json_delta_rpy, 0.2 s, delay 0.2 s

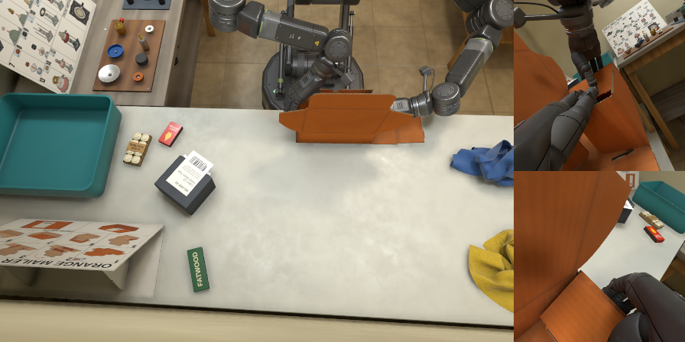R 555 -81 812, 21 14 -97, 37 -93 -6, 60, tips 15 10 125, 21 88 126, 4 81 126, -12 79 122, -27 80 109. L 536 104 768, -3 -49 -87, -15 87 -48, 29, tips 52 -105 74, 27 -143 97, 4 -154 102, -18 -145 97, -40 -122 85. Base. Camera 1103 -159 1709, -37 -6 -93, -6 100 -4

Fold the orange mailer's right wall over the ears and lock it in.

{"right": {"position": {"x": 4.8, "y": -2.3, "z": -3.6}, "rotation": {"roll": -1.4, "pitch": -1.2, "yaw": 0.1}, "grip": 0.46, "thumb": {"thumb_x": -0.1, "thumb_y": -6.2, "thumb_z": 0.0}, "index": {"index_x": -0.1, "index_y": 1.1, "index_z": 0.0}, "middle": {"middle_x": 0.0, "middle_y": -0.7, "middle_z": 0.4}, "ring": {"ring_x": 0.0, "ring_y": -2.4, "ring_z": 0.0}, "little": {"little_x": -0.1, "little_y": -2.7, "little_z": 0.0}}, "left": {"grip": 0.31}}
